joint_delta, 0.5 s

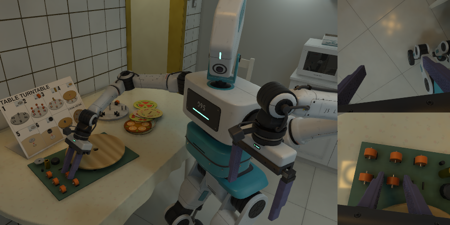R joints 79 53 -95 89 -108 50 26, 612 -280 32, 46 14 -88, 29 -96 0, 43. L joints 24 127 2 118 134 -97 23, 270 385 342, 0 0 -100, 0 -100 0, 128. Torso joints 307. Base. Camera 711 696 820, -46 -76 -47, -87 50 5

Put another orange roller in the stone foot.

R499500500500499500501475 B500500500
